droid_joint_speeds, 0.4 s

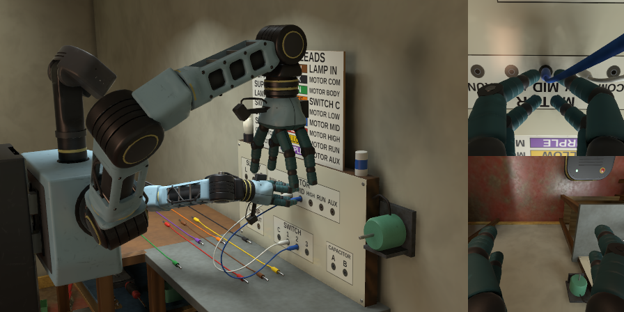R joints 18 136 4 93 -42 108 95, 322 -420 443, 0 0 -100, 0 100 0, 112, tips 19 -66 131, 19 66 131, -19 66 131, -19 -66 131. L joints 55 27 -62 101 -8 -67 -22, 666 83 233, 98 -1 -22, 1 100 0, 15, tips 19 17 131, 19 -15 131, -19 -13 131, -19 14 131. Torso joints 684. Base. Camera -236 -1310 691, 45 87 -20, 88 -47 -3

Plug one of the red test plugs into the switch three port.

[0.00, 0.00, 0.00, 0.00, 0.00, 0.00, 0.00, 0.00, 0.000, 0.000, 0.000, 0.000, 0.000, 0.000, 0.000, 0.000, 0.000, 0.000, 0.000, 0.000, 0.00, 0.00, 0.00, 0.01, 0.00, -0.01, 0.00, 0.80, 0.000, -0.002, -0.001, 0.000, 0.001, -0.002, 0.000, 0.000, 0.000, 0.000, 0.000, 0.000, 0.000, 0.000, 0.000, 0.000]
